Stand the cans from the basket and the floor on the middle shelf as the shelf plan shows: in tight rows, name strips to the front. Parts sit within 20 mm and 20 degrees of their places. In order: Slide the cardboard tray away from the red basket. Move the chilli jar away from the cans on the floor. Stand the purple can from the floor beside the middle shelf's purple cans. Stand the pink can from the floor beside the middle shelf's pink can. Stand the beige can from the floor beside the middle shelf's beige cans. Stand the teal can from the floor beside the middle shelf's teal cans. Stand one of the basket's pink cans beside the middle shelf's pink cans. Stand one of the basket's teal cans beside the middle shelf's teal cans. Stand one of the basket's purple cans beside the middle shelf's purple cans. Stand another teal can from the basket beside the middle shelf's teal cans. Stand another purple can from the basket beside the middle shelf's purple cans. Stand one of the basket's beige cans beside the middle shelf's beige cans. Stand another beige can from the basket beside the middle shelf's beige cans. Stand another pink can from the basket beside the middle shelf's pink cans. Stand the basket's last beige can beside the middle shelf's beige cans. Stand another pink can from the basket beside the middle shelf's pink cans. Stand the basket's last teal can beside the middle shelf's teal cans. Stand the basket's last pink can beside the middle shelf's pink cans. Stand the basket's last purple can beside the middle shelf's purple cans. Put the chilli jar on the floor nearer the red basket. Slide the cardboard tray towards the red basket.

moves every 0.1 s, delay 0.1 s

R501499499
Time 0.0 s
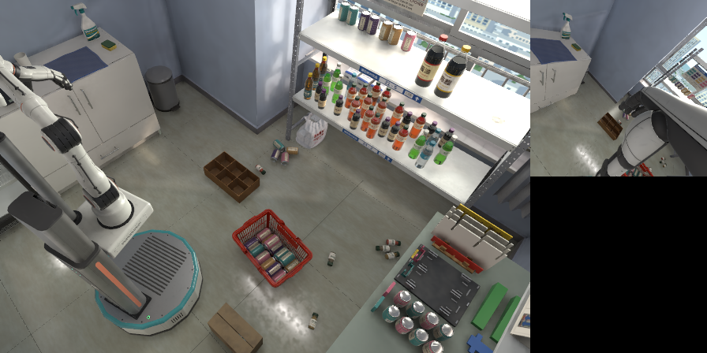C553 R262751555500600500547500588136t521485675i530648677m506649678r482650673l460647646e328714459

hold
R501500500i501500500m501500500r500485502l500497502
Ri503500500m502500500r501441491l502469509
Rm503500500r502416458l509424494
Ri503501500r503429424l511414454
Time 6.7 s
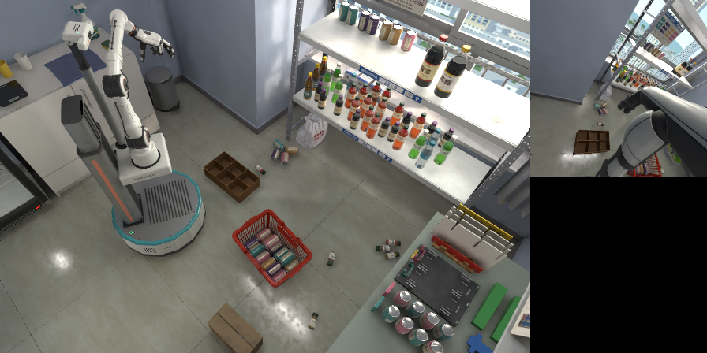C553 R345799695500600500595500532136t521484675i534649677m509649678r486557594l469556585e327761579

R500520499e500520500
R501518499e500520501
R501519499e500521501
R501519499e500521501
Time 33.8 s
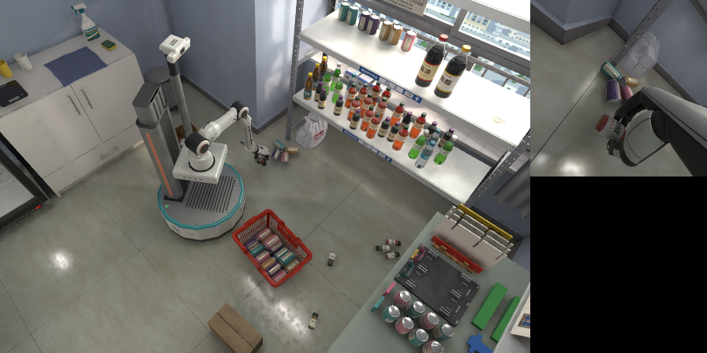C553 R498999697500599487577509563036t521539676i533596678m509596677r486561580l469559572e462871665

R500481500
R500491499
R500496499
hold
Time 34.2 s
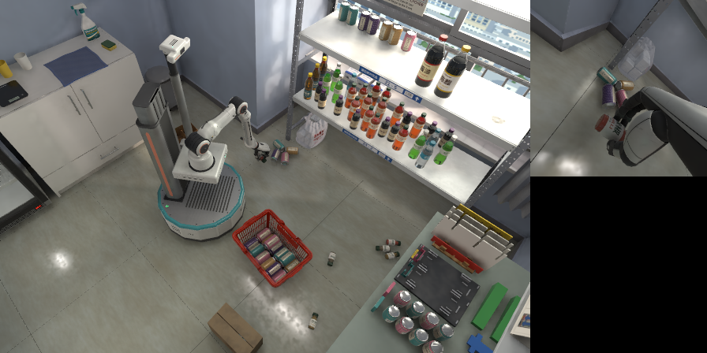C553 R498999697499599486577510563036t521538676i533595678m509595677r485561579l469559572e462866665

hold
B501501502
B505503510
B510506522
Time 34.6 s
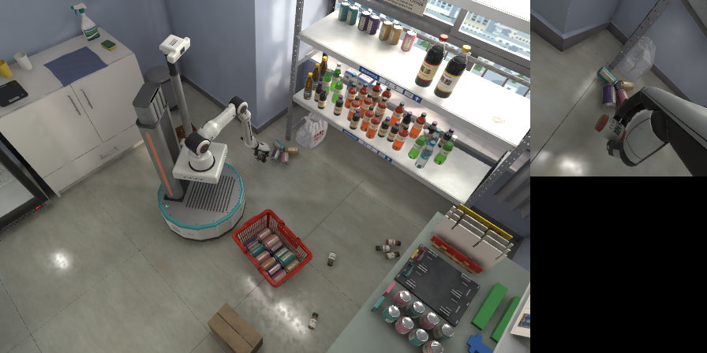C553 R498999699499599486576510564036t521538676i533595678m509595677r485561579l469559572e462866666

B515509535
B519513545
B524516555
B527518561
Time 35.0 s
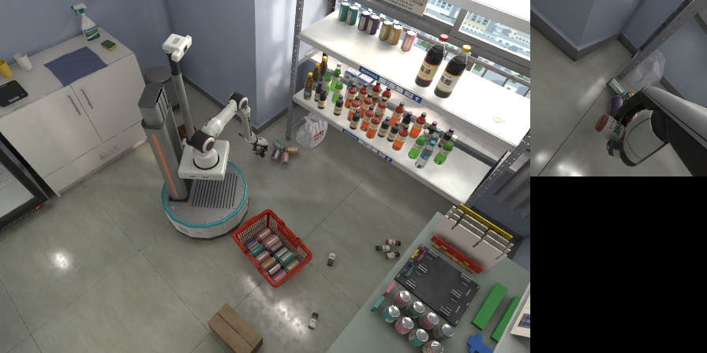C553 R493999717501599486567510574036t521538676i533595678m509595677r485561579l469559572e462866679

B529520569
B530521572
B531522576
B532523577
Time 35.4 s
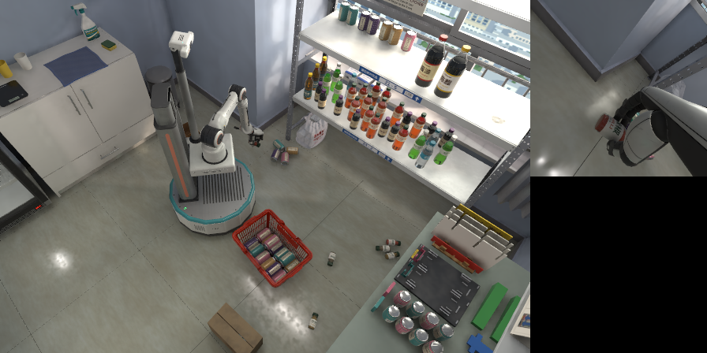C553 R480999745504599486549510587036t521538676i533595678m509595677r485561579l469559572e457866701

B531522574
B530521571
B528519566
B525517559
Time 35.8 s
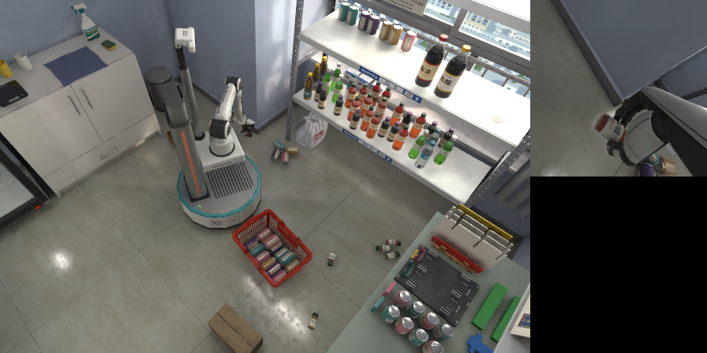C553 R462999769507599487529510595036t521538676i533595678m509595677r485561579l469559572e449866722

B521514551
B517511541
B513508530
B508505518
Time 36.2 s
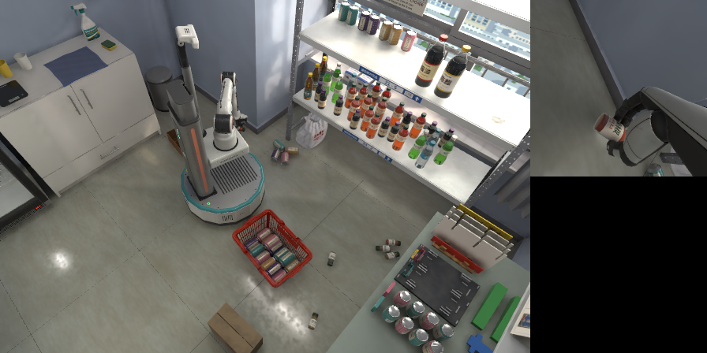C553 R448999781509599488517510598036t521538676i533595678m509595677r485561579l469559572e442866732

B503502508
hold
hold
hold
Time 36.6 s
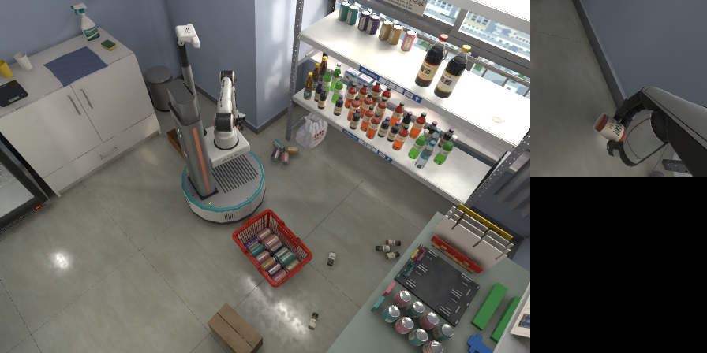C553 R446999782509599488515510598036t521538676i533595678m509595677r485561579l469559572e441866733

R499499500
R498499501
R496498502
R495498502500499500500
R495498503
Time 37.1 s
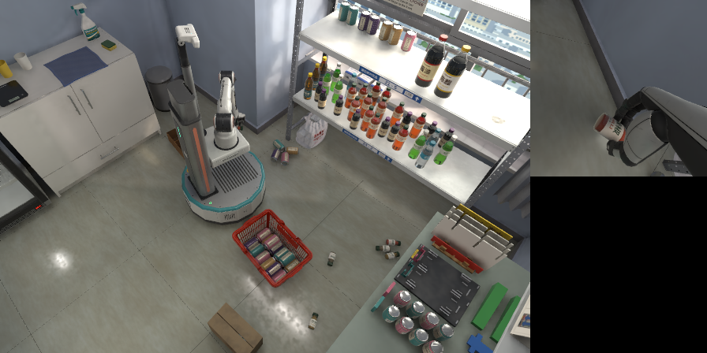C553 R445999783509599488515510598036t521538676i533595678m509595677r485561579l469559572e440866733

R494498503
R494498503
R494497503500499500500
R494497503
